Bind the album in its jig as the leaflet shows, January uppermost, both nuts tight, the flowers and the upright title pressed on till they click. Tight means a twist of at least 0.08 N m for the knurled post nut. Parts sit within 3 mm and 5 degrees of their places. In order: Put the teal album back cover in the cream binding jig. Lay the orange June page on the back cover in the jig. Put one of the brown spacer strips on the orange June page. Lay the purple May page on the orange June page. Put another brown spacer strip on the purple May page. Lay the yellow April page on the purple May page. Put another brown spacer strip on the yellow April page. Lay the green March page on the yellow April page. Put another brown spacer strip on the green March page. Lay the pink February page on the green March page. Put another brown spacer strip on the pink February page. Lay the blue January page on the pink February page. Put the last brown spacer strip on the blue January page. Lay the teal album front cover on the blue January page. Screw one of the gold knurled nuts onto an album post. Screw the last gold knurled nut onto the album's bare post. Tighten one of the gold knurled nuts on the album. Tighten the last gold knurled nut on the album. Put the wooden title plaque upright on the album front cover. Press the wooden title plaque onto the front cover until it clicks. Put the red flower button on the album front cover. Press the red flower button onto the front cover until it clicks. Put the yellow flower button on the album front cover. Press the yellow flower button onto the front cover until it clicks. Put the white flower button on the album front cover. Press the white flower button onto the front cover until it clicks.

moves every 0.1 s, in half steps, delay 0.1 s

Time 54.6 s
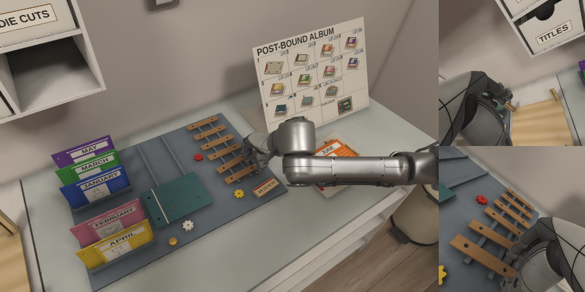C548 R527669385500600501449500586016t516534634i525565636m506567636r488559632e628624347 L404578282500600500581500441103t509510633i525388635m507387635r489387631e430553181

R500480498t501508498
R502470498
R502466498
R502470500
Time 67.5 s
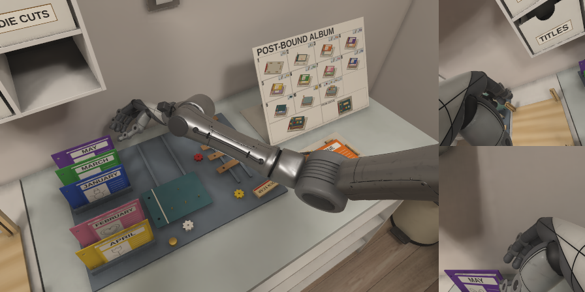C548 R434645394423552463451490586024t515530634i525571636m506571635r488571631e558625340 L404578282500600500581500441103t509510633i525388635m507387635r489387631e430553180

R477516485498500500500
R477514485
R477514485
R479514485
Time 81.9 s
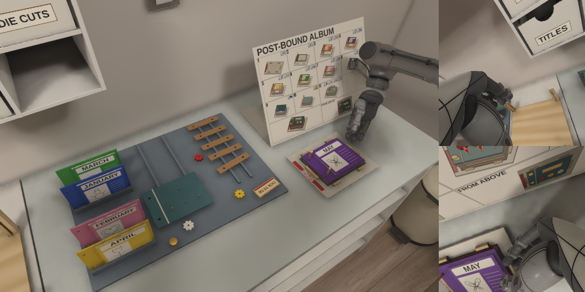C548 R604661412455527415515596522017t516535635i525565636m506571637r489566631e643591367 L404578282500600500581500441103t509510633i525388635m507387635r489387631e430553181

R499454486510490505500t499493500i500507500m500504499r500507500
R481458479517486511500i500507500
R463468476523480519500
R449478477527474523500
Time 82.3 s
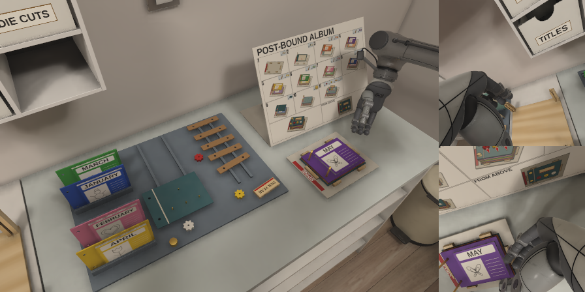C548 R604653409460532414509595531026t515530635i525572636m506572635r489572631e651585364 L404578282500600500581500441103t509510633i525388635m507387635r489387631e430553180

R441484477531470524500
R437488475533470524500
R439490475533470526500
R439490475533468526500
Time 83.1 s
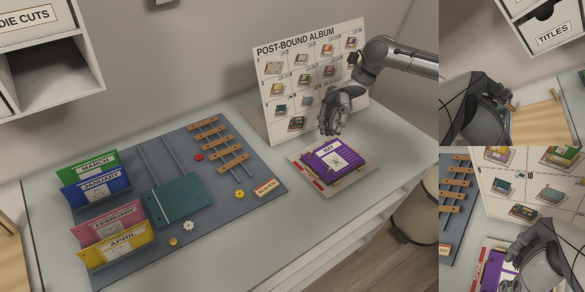C548 R579649400482563425456564564028t515529634i525573636m506573635r489573631e659589356 L404578282500600500581500441103t509510633i525388635m507387635r489387631e430553181

R417504477539484510500
R405510479542490502500
R393518480548496493500e448556505
R385522482549502489500e428572506
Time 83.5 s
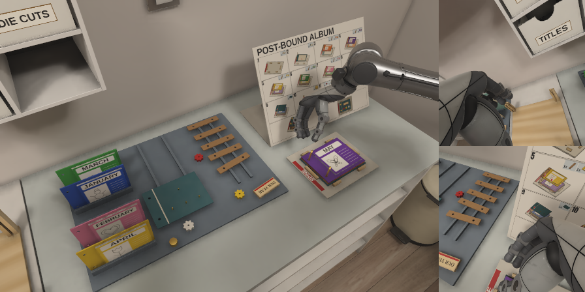C548 R561650397487582444443540572028t515528634i525573636m506573635r489573631e655595355 L404578282500600500581500441103t509510633i525388635m507387635r489387631e430553181

R381524483551504489500e410580503
R387522482549504489500
R397520484543504490500
R415518485538504492500
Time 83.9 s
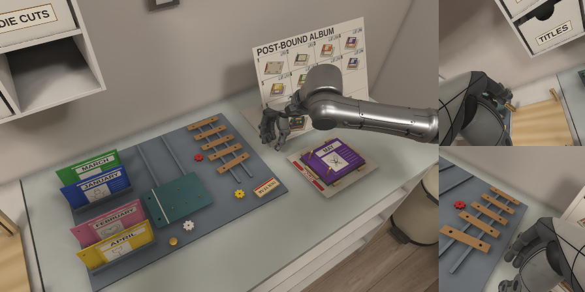C548 R537656395495597478447516583028t515528634i525573636m506573635r489573631e638610356 L404578282500600500581500441103t509510633i525388635m507387635r489387631e430553181

R439514489528502494500
R462508492518502497500
R482504495
R494502498504500500500
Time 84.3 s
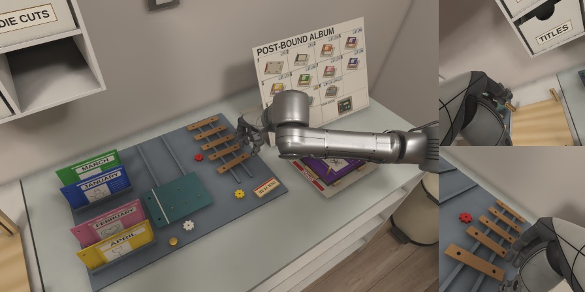C548 R523659394500600499449501586028t515528634i525573636m506573635r489573631e623619355 L404578282500600500581500441103t509510633i525388635m507387635r489387631e430553181

hold
hold
R500498498
hold
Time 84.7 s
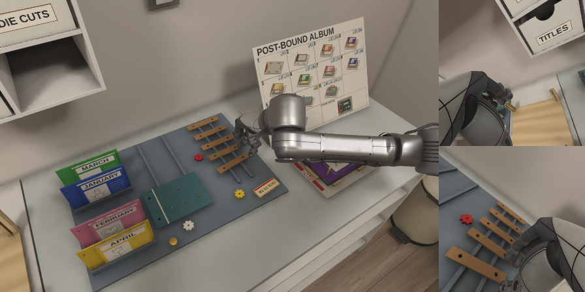C548 R522660394500600500449500586028t515528634i525573636m506573635r489573631e622620354 L404578282500600500581500441103t509510633i525388635m507387635r489387631e430553180

R502500500
R502502500500498500500
R502506500500496500500
R502512500500494500500
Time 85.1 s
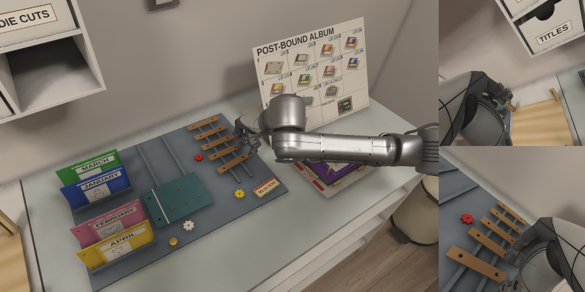C548 R522660394500600500448500585028t515528634i525573636m506573635r489573631e622620354 L404578282500600500581500441103t509510633i525388635m507387635r489387631e430553180

R504516502500494500500
R502518500500496502500
R502520498
R502520498
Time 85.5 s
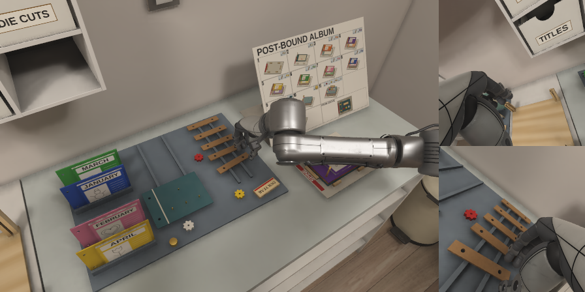C548 R522664394500600500445500583028t515528634i525573636m506573635r489573631e623620354 L404578282500600500581500441103t509510633i525388635m507387635r489387631e430553181

R502516500500500500500
R502512500
R502508500
R500504498
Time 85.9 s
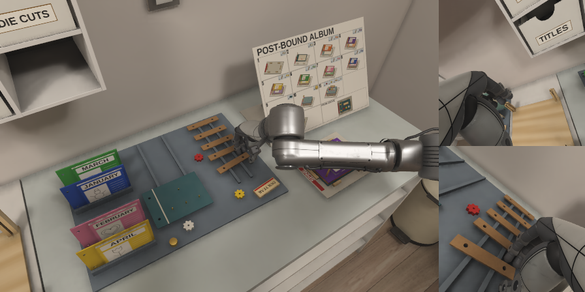C548 R522668394500600500445500583028t515528634i525573636m506573635r489573631e623621352 L404578282500600500581500441103t509510633i525388635m507387635r489387631e430553181

R500502498
hold
hold
Rt501505500i500495500m500496500r500497500
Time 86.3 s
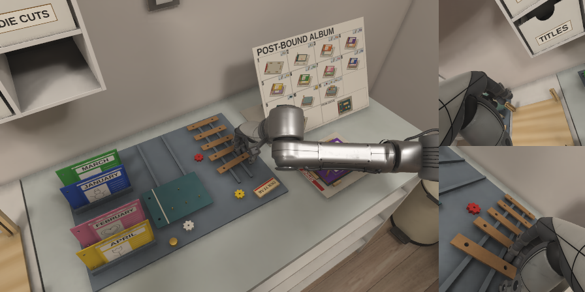C548 R522669394500600500445500583029t515528634i525573636m506573635r489573631e623622352 L404578282500600500581500441103t509510633i525388635m507387635r489387631e430553181

Rt501507500i500494500m500495500r500496500
Ri500494500m500495500r500496500
Rt501506500i500494500m500495500r500496500
Rt500501500i500498500m500495500r500496500
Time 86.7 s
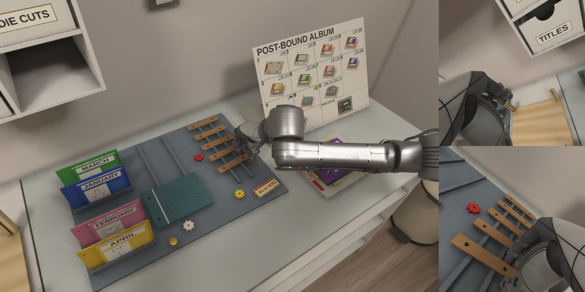C548 R522669394500600500445500583018t516533635i525567636m506568636r489569631e623622352 L404578282500600500581500441103t509510633i525388635m507387635r489387631e430553181

Rt500503499i500497499m500499499r500495500
Rt501508497i500495498r499494500
R502500498t501510497m500499499
R502498498t501509498r500497500
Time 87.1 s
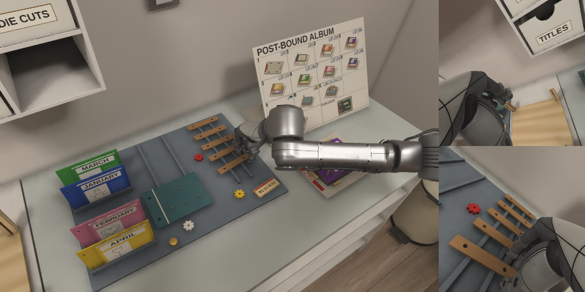C548 R522669394500600500445500583017t516534634i525566636m506568635r489563631e623622352 L404578282500600500581500441103t509510633i525388635m507387635r489387631e430553181

R502496498t501508498m500497499
R502490500t501508498
R502484500t501508498
R500476498
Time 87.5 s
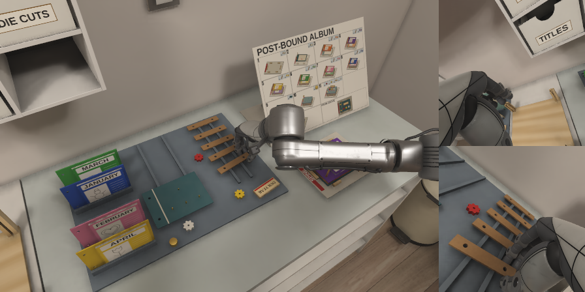C548 R522668394500600500445500583016t516535634i526566636m506568635r489561631e623621352 L404578282500600500581500441103t509510633i525388635m507387635r489387631e430553181

R500468500
R502466500
R502472498
R502482498
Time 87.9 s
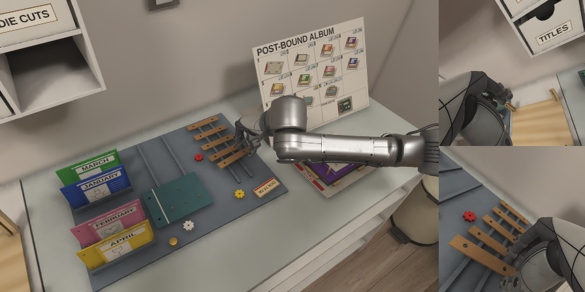C548 R522662394500600500445500583016t516535634i526566636m506568635r489561631e623620354 L404578282500600500581500441103t509510633i525388635m507387635r489387631e430553181

hold
hold
hold
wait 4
R508490500496496498500
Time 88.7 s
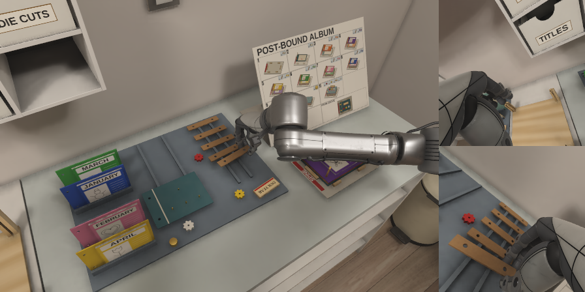C548 R522660394500600500445500583016t516535634i526566636m506568635r489561631e623619355 L404578282500600500581500441103t509510633i525388635m507387635r489387631e430553181

R518478499490490499500e515470525
R530462496482484497500
R540448496474478495500
R550434495468472494500
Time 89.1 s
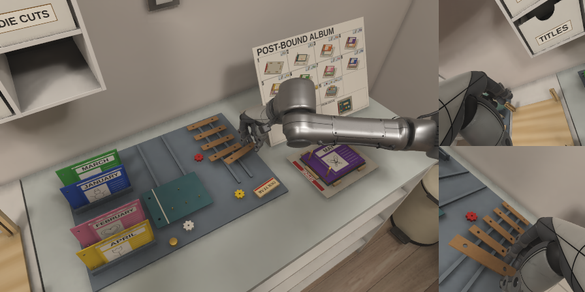C548 R527655393502599490437509577016t516535634i526566636m506568635r489561631e627613359 L404578282500600500581500441103t509510633i525388635m507387635r489387631e430553181

R556426493464468492500
R556426493464466494500
R552434493468464496500
R550452495478460499500
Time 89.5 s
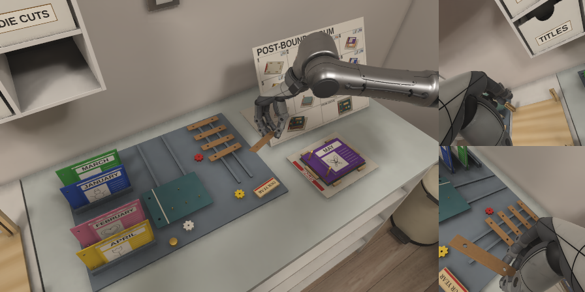C548 R539640391512594468422529555016t516535634i526566636m506568635r489561631e637595368 L404578282500600500581500441103t509510633i525388635m507387635r489387631e430553180

R546472495488458505500
R544496498499456510500i498494498
R542512500505456514500
R540522500509456518500
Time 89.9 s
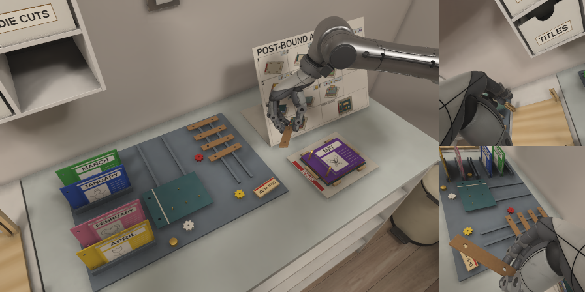C548 R549636391519593468407527526016t516534634i525566636m506568635r489561631e644584369 L404578282500600500581500441103t509510633i525388635m507387635r489387631e430553181

R538524500513454519500
R538524500513454519500
R538526498513454517500
R540526498513454517500e517516479
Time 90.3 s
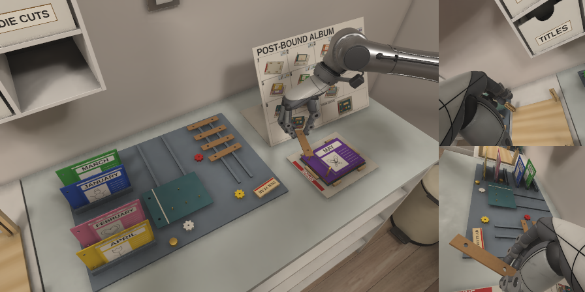C548 R557642392513598483401512494016t516534634i524566636m506567635r489561631e651584365 L404578282500600500581500441103t509510633i525388635m507387635r489387631e430553181

R540524500513454517500e517516479
R536522500511460517500
R530520500509464516500
R522514501507472510500
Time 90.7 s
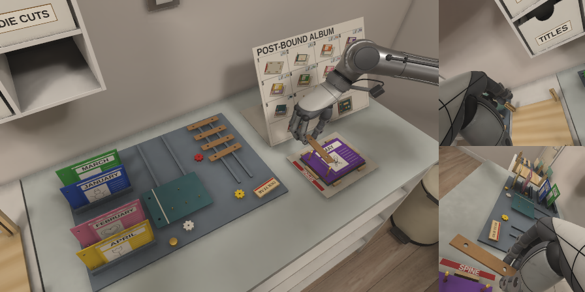C548 R564648393503600495407501463016t516534634i524566636m506567635r489561631e656587359 L404578282500600500581500441103t509510633i525388635m507387635r489387631e430553181

R516508499506482506500
R510504497504490504500
hold
R502500498500498500500
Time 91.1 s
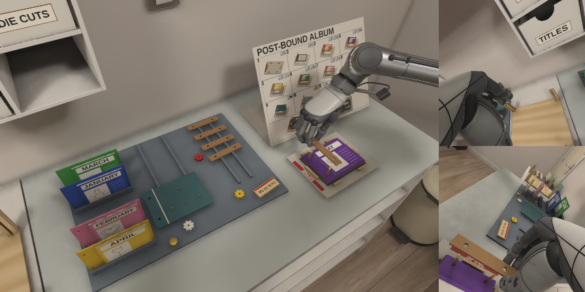C548 R567650393499600499412498452016t516534634i524566636m506567635r489561631e657588358 L404578282500600500581500441103t509510633i525388635m507387635r489387631e430553181

hold
hold
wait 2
R500500496
R500506496
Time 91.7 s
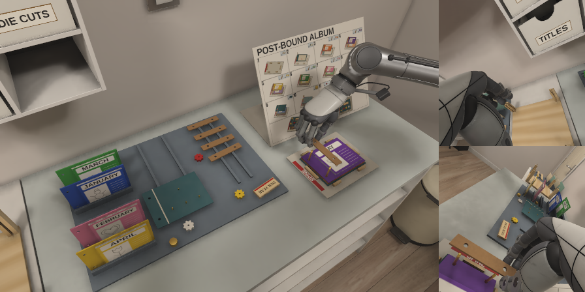C548 R567650393499600498413498451016t516534634i524566636m506567635r489561631e657588358 L404578282500600500581500441103t509510633i525388635m507387635r489387631e430553181

R500510496500498500500
R500512496
R502514496
R502516496
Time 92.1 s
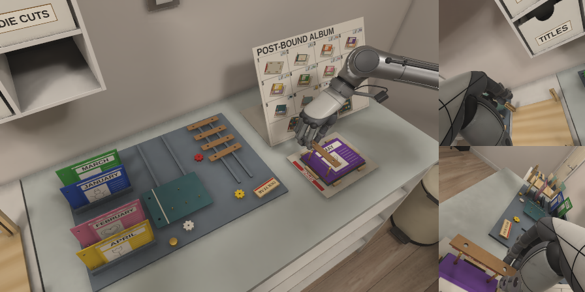C548 R567653393499600498413498451016t516534634i524566636m506567635r489561631e657590358 L404578282500600500581500441103t509510633i525388635m507387635r489387631e430553181

R500516498t501508498i500495499m500497499
R500514498
R500510498
R502508498
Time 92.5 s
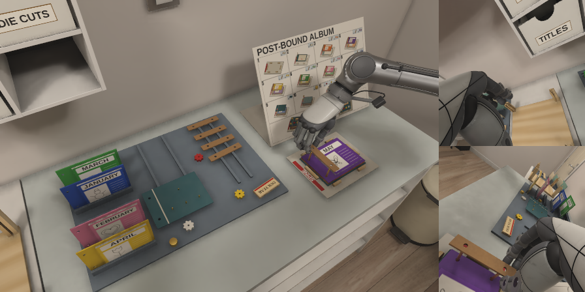C548 R567656393499600498413498450016t516534634i525566636m506567635r489561631e656592357 L404578282500600500581500441103t509510633i525388635m507387635r489387631e430553181

R502508498
R500506498
R500502498
hold
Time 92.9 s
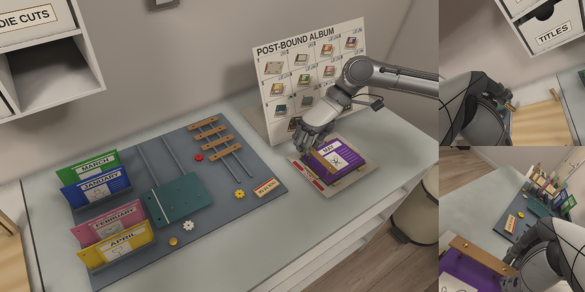C548 R567659393499600498413498451016t516534634i525566636m506567635r489561631e655593357 L404578282500600500581500441103t509510633i525388635m507387635r489387631e430553181

hold
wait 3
R500498496
hold
hold
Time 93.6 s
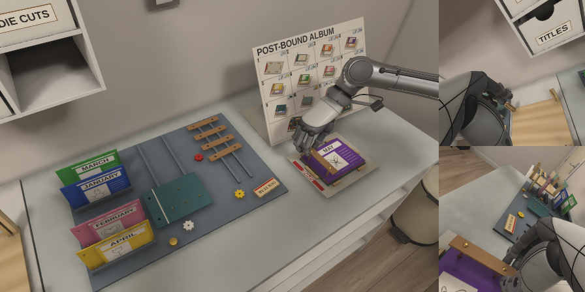C548 R567659393499600498413498450016t516534634i525566636m506567635r489561631e655593357 L404578282500600500581500441103t509510633i525388635m507387635r489387631e430553181

hold
R500500498
R500504498
R502512498498500500500
R502516498
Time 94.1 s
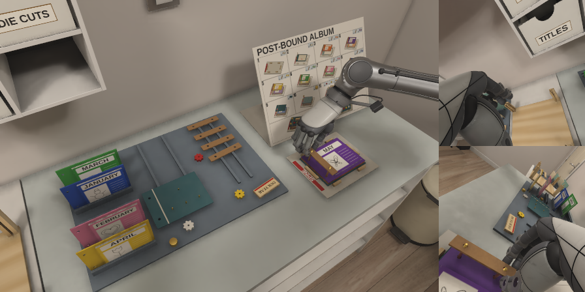C548 R567660393499600498413498450016t516534634i525566636m506567635r489561631e655593357 L404578282500600500581500441103t509510633i525388635m507387635r489387631e430553181

R500518498498502500500
R500518498
R502514498
R502508498498500500500t501506499i499496499m500498499
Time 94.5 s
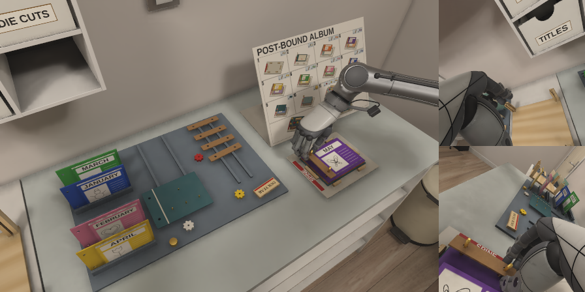C548 R567664393499600496413497451016t516534634i525566636m507567635r489561631e654596356 L404578282500600500581500441103t509510633i525388635m507387635r489387631e430553181

Rt500502500i500499500m500499500
Rt500499500i500501500m500501500
Rr500501500
Ri500501500m500501500r500502500
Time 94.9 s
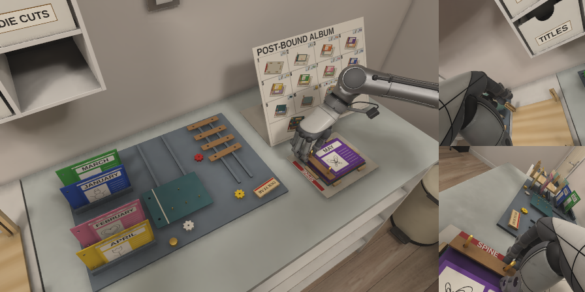C548 R567665393499600495413497451018t516533635i525567636m507568636r489561631e653597356 L404578282500600500581500441103t509510633i525388635m507387635r489387631e430553181

Rt500499500i500501500m500501500r500502500
Rt500497500i500503500m500503500r500504500
Rt499496500i500504500m500504500r500504500
Ri500504500m500502500r500506500
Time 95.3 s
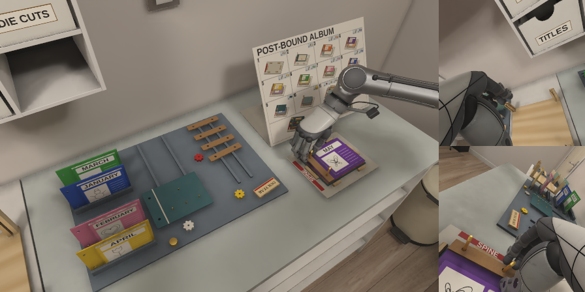C548 R567665393499600495413497451021t515532635i525569636m507570635r489563631e653597356 L404578282500600500581500441103t509510633i525388635m507387635r489387631e430553181

Rr500504500
Rt500499500
Rt500499500
hold
Rt500498500
R500496498
R500494498
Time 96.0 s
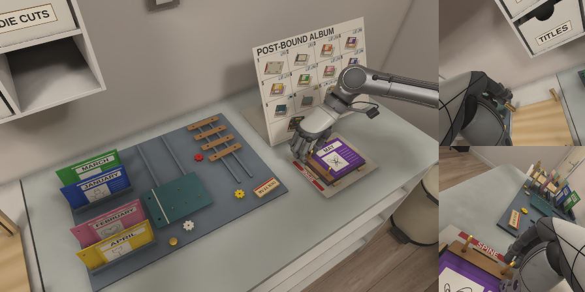C548 R567665393499600495413497451026t515530634i525573636m507572635r489569631e653597356 L404578282500600500581500441103t509510633i525388635m507387635r489387631e430553181

R500492498
R502482498t500501500r500502500
R500468498t500502500i500498499m500499500
R494452496500502500500r500502500
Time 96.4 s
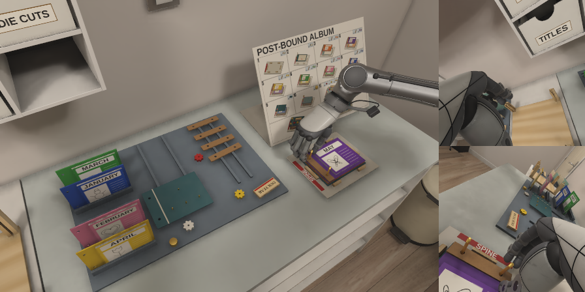C548 R567663393499600495413497451028t515529634i525573636m507572635r489569631e654596356 L404578282500600500581500441103t509510633i525388635m507387635r489387631e430553181

R485442491496506500500
R469440484490514499500
R449444475484524497500
R426452466478532497500
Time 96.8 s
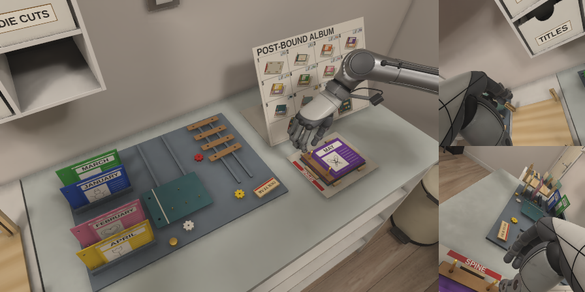C548 R563652391499600492410496456024t515530634i525571635m507571635r489571631e655591358 L404578282500600500581500441103t509510633i525388635m507387635r489387631e430553181

R411462457474538497500
R403466453470542498500
R401468453470544498500
R401470453470546496500
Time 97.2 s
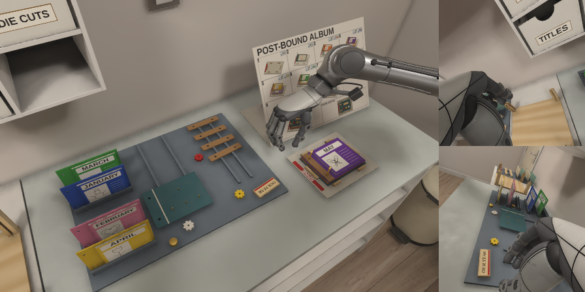C548 R545643382498596473402493484024t515530634i525571635m507571635r489571631e648594362 L404578282500600500581500441103t509510633i525388635m507387635r489387631e430553181

R403470449470546498500
R405474447472544500500
R405482445472544504500
R407490441474544509500e446586459
